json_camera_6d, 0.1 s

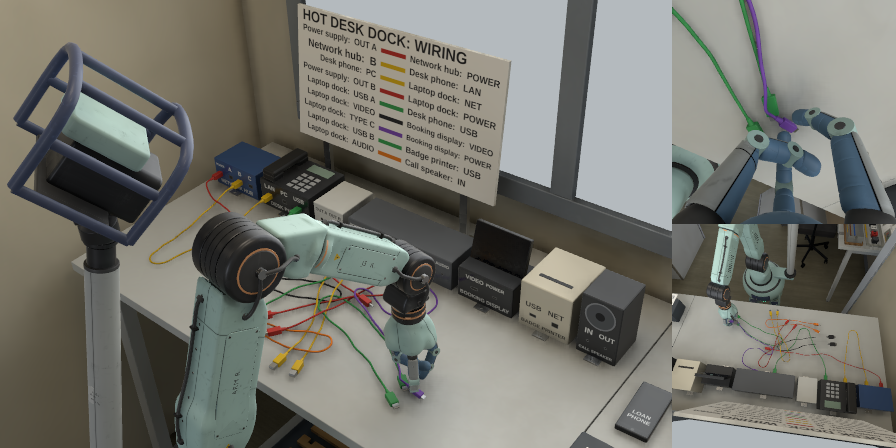R 139 278 1574, 9 82 56, 87 21 -44, 29, tips 0 29 102, 17 10 147, -16 10 146. Base. Camera 1179, -7 -81 -58
{"arm": {"position": [0.139, 0.278, 1.574], "rotation": [0.481, -0.529, 0.699, 0.872, 0.207, -0.443], "gripper": 0.029, "thumb": [0.000, 0.029, 0.102], "index": [0.017, 0.010, 0.147], "middle": [-0.016, 0.010, 0.146]}, "base": [0.000, 0.000, 0.000]}

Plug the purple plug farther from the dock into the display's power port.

{"arm": {"position": [0.138, 0.281, 1.570], "rotation": [0.636, -0.483, 0.602, 0.767, 0.304, -0.566], "gripper": 0.028, "thumb": [0.000, 0.028, 0.102], "index": [0.017, 0.010, 0.146], "middle": [-0.017, 0.009, 0.146]}, "base": [0.000, 0.000, 0.000]}
